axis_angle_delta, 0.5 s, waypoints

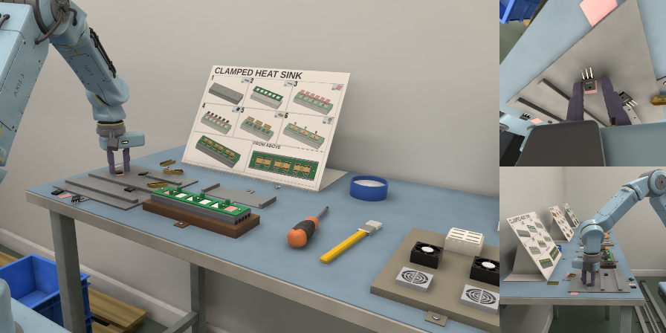R 538 216 16, 1 0 -100, 90 -43 1, 25. Base. Camera -156 -639 335, 81 52 -28, 54 -84 2

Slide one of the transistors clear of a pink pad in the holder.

position: 0.0 0.0 0.0; gripper: 1.2
base: 0.0 0.0 0.0
